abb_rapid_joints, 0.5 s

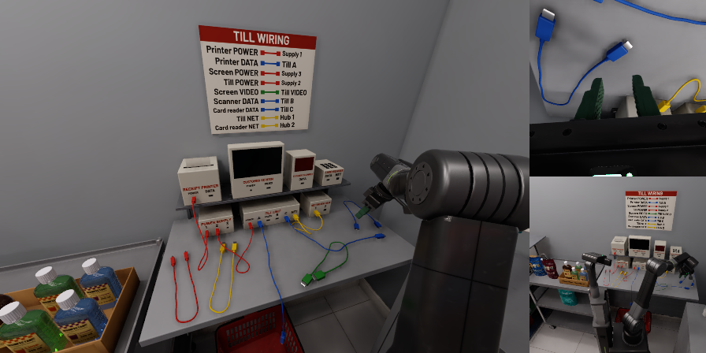R joints -39 34 62 21 71 -61, 518 394 997, -4 40 -91, -100 -10 0, 35. Torso joints 350. Base. Head 60 24. Camera -122 81 1426, 46 79 -41, 86 -51 0
MoveAbsJ [-39.3,34.5,61.6,20.9,71.3,-60.8], vmax, fine, tool0;
g_MoveTo 34.8;
Set_torso [350.0];
Set_base [0.0,0.0,0.0];
Set_head [59.6,24.0];

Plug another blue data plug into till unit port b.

MoveAbsJ [-35.1,43.6,46.1,27.3,92.5,-93.5], vmax, fine, tool0;
Set_base [0.1,0.1,0.0];
Set_head [59.5,24.1];
